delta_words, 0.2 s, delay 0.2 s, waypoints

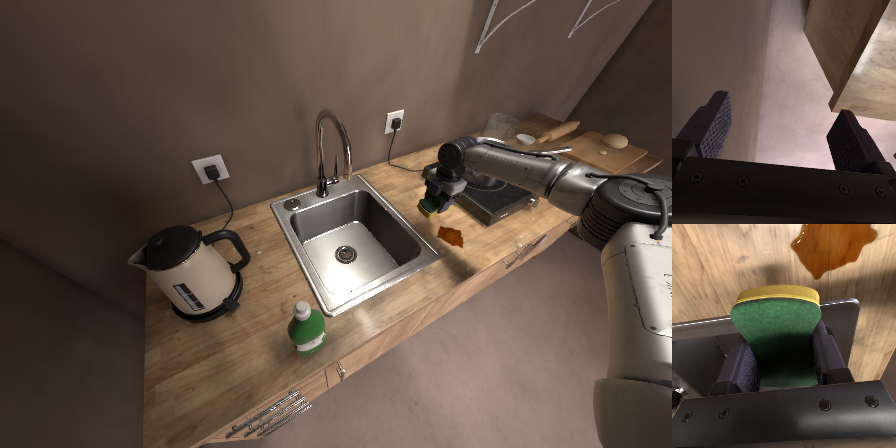R 315 490 533, 0 100 -1, 50 0 -87, 47. L -562 393 -11, 0 100 0, 88 0 47, 94. Base. Camera 1524, 0 74 67, 100 0 0

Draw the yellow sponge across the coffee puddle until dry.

R right 52 down 61 away 46 tipaway 1 close 2 L right 0 B499500500
